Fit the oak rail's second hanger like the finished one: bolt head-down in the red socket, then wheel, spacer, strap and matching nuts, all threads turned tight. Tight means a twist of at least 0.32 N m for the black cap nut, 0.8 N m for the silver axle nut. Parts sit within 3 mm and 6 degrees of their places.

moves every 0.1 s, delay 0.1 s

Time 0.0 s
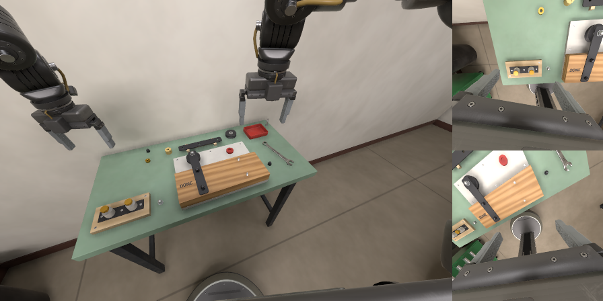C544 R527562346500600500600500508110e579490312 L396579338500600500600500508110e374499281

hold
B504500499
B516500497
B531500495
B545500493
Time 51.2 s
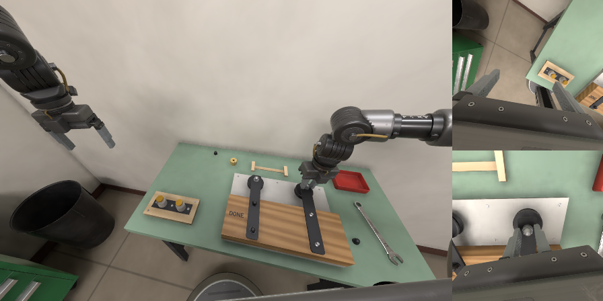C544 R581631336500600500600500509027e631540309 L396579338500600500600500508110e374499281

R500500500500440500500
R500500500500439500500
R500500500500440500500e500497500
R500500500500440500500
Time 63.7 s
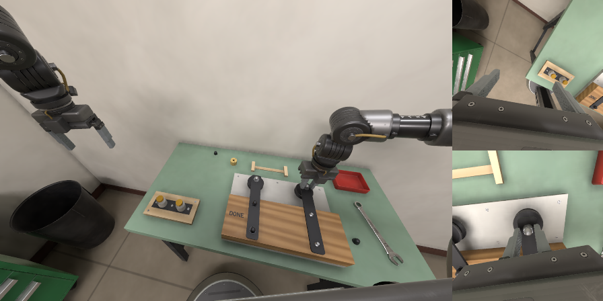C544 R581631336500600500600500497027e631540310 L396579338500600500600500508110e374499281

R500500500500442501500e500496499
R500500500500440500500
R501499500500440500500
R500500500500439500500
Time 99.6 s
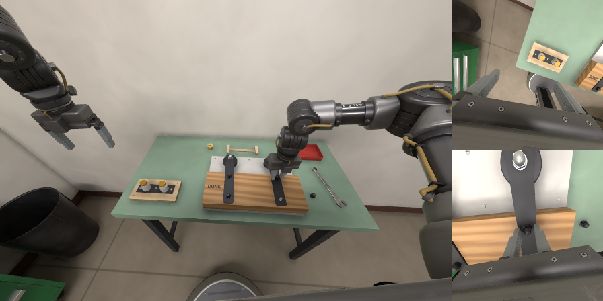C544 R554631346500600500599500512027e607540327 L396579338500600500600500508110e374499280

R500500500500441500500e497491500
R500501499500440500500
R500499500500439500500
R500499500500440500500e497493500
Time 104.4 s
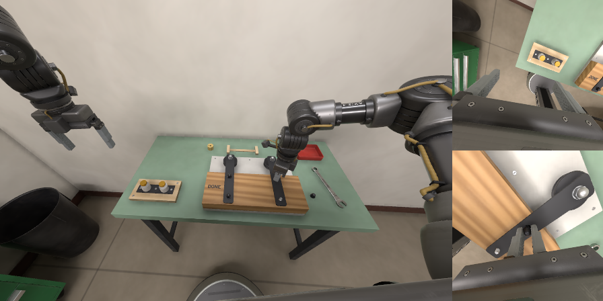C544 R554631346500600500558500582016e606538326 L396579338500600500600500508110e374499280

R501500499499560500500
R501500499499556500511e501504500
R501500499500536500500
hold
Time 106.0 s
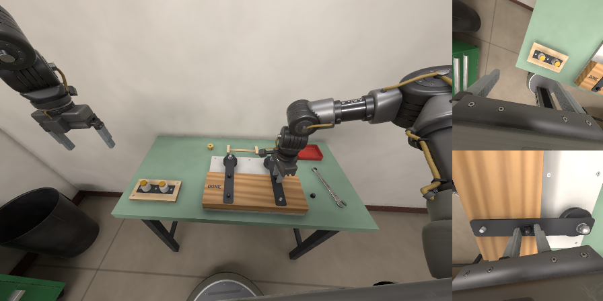C544 R554631346500600500484500599027e604534327 L396579338500600500600500508110e374499280

R500500500500440500500
R500500500500440500500
R500500500500440501500e497492499
R500500500500440501500
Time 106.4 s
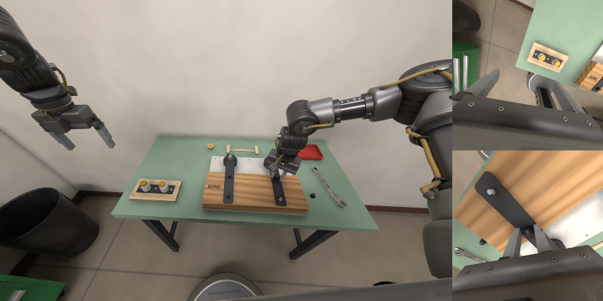C544 R554631346500600500409500542027e603532327 L396579338500600500600500508110e374499280

R500499500500439500500
R500500499500440500500e501501500
R500500500500440500500
R501500500500439500500
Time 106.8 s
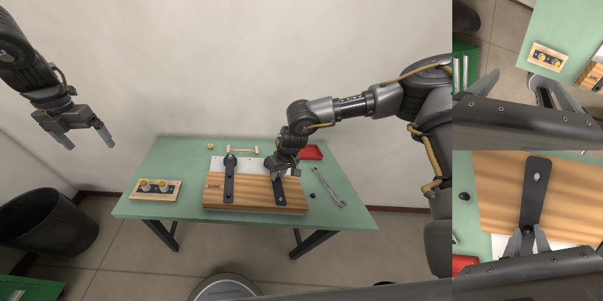C544 R554631346500600499409500457027e602529327 L396579338500600500600500508110e374499280

R500499500500440501500
R500500499500440501500e502504500
R500500500500440500500
R501500500501439500500
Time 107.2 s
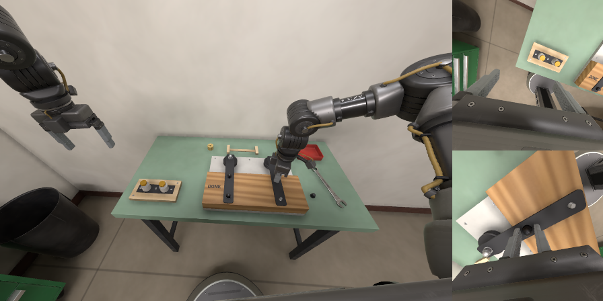C544 R554631346500600500464499407027e602529327 L396579338500600500600500508110e374499280

R500500500500440500500e500499500
R500500500500444500482e502504500
R500500500500464500500
hold
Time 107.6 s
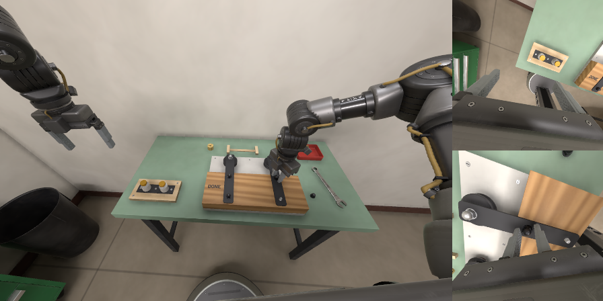C544 R554631346500600500546500411027e602530327 L396579338500600500600500508110e374499280

R500500500500498500500
hold
hold
hold
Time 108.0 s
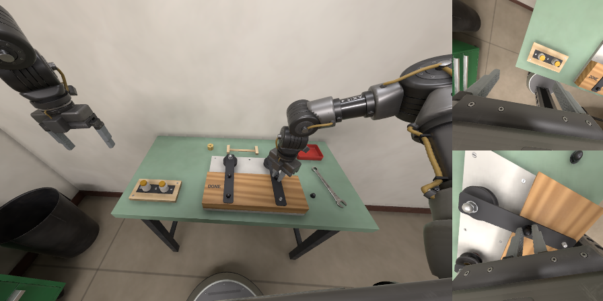C544 R554631347500600500557500418017e602530327 L396579338500600500600500508110e374499280

hold
hold
hold
R500500499500524500500
R500500499500548500500
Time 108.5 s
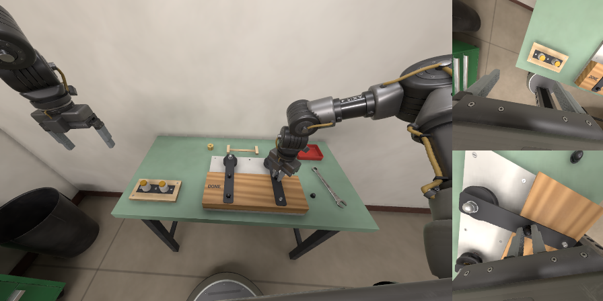C544 R554631347500600500555500416016e602530327 L396579338500600500600500508110e374499280

R500500499500559500500
R500500499500560500500
R500500499500561500500e503506500
R500500499500561500500
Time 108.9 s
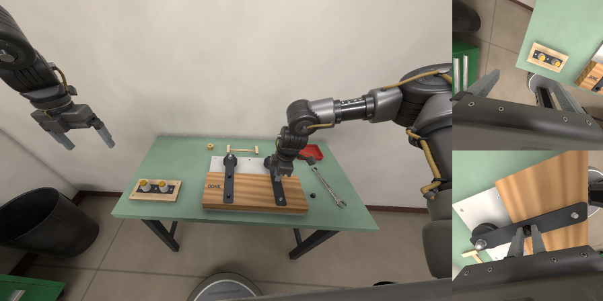C544 R554631346500600500474500403016e604533327 L396579338500600500600500508110e374499280

R500500499500560500500
R500500499500560500500
R500500499500561500500e503505500
R500500499500560500500
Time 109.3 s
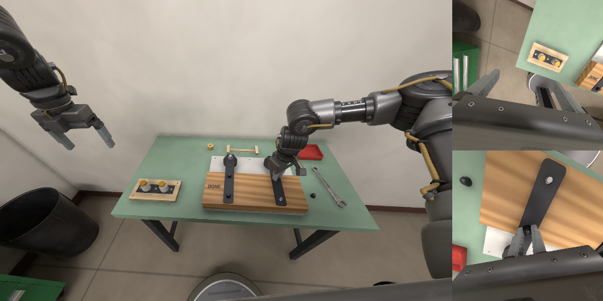C544 R554631346500600500414500449016e605536327 L396579338500600500600500508110e374499280

R500500499500561500500
R501500499500561500500
R501500499500560500500e499500500
R501500499500560500500e497493500
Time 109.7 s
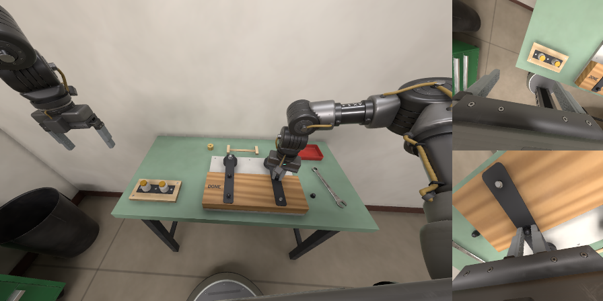C544 R554631346500600500409500543016e606539327 L396579338500600500600500508110e374499280

R501500499500561500500
R501500499500561500500
R501500499500561500500e501503500
R501500499500561500500e498494500
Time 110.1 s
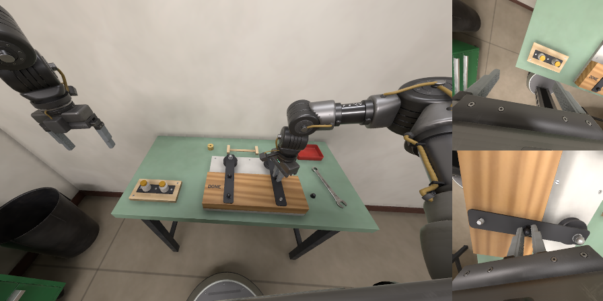C544 R554631346500600500475500597016e606539326 L396579338500600500600500508110e374499280

R501500499500560500500
R501500499500559500500e499501500
R501500499500560500500
R501500499500560500500e499498500
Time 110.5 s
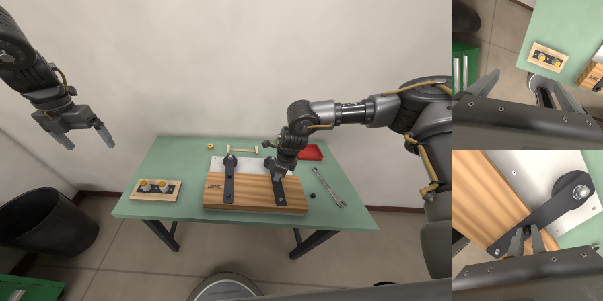C544 R554631346500600500549500587016e606538327 L396579338500600500600500508110e374499280

R501500499499561500500e498495500
R501500499499556500511
R501500499500535500500
R501500499500514500500
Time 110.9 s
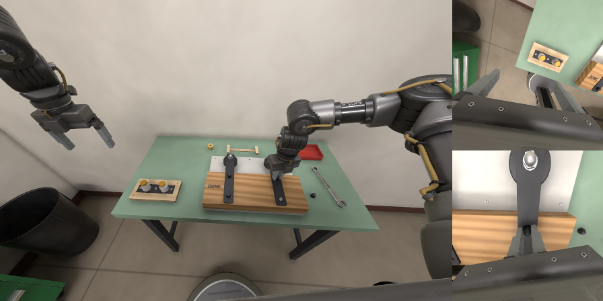C544 R554631346500600500599500514018e606538327 L396579338500600500600500508110e374499280

hold
R499499500500496500500
R499500500500475500500
R500500500500454500500e498493500
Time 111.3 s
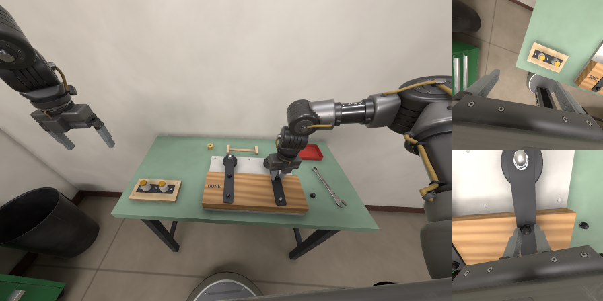C544 R554631346500600500599500510027e606538327 L396579338500600500600500508110e374499280

R500500500500442500500
R500499500500440500500
R500500499500440500500e496492500
R500500500500439500500
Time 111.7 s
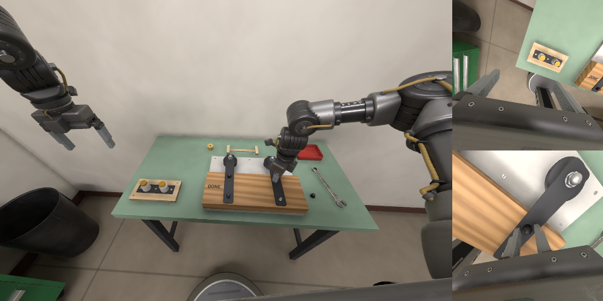C544 R554632346500600500557500582027e605536327 L396579338500600500600500508110e374499281

R500500500500440500500
R500500500500440500500
R500499500500440500500e496491500
R500499500500440500500
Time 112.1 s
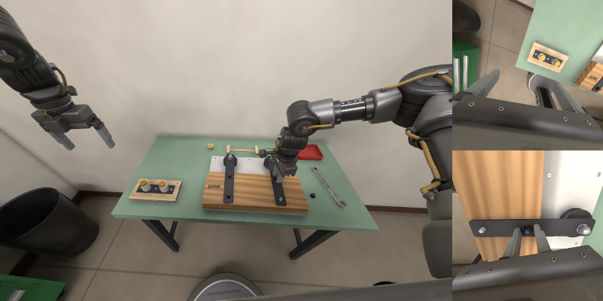C544 R554632346500600500473500596027e604534327 L396579338500600500600500508110e374499280

R500500500500441500500
R500500500500440500500e498491499
R501500500500440500500
R500500500500439500500e501500500
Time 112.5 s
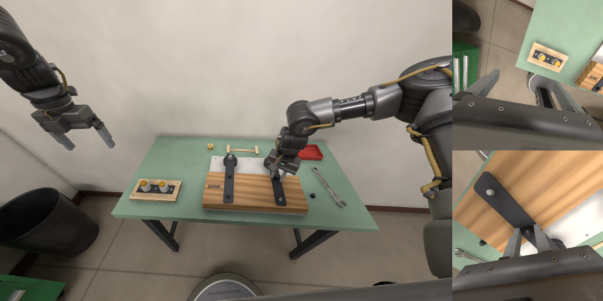C544 R554631346500600500409500542027e602530327 L396579338500600500600500508110e374499280

R500500499500440500500
R501500500500440500500
R500500500500440500500
R500499500500440501500e503502499
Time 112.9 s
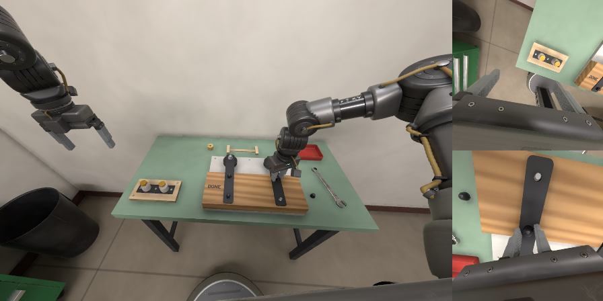C544 R554632346500600500410500457027e602530327 L396579338500600500600500508110e374499280

R500499500500440501500
R501500500500439500500
R500500500500439500500e500499500
R500500499500439500500e502504500
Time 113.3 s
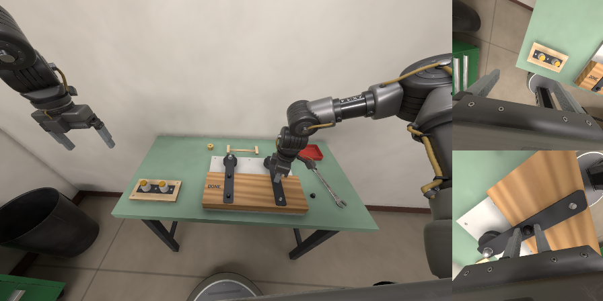C544 R554631346500600500464500407027e602529327 L396579338500600500600500508110e374499280

R500500500500441500500
R500500500500444500482
R500500500500464500500
hold
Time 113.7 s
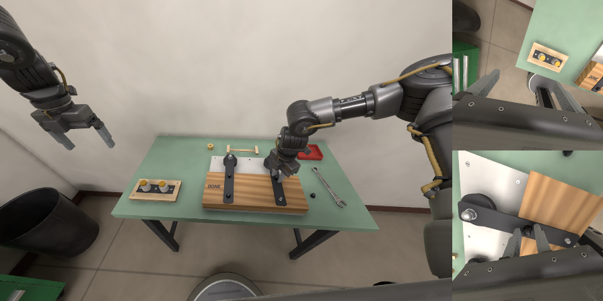C544 R554631346500600500546500411027e602529327 L396579338500600500600500508110e374499280

hold
R500500499500500500500
hold
R500500499500504500500
R500500499500523500500
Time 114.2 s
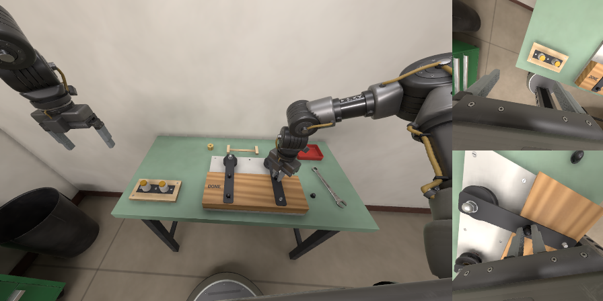C544 R554631346500600500558500418016e602529327 L396579338500600500600500508110e374499280

R500500499500544500500
R500500499500556500500e503505500
R500500499500558500500
R500500499500558500500
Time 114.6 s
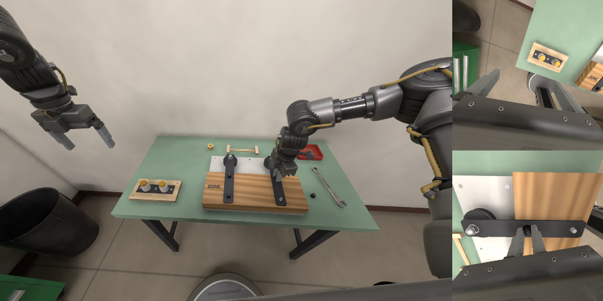C544 R554631346500600500508500400016e603531326 L396579338500600500600500508110e374499280

R500500499500557500500
R500500499500557500500e503505500
R500500499500557500500
R500500499500558500500
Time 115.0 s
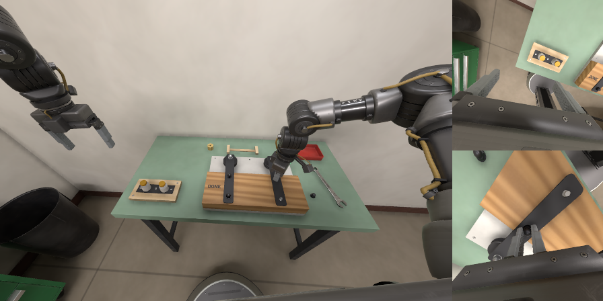C544 R554631346500600500432500426016e604534327 L396579338500600500600500508110e374499280

R500500499500557500500
R500500499500558500500e502505500
R501500499500558500500
R501500499500558500500
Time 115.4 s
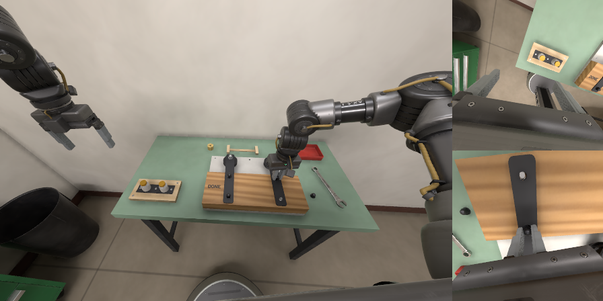C544 R554631346500600500400500501016e605536327 L396579338500600500600500508110e374499280

R501500499500558500500
R501500499500557500500e501504500
R501500499500558500500e498495500
R501500499500558500500e498494500
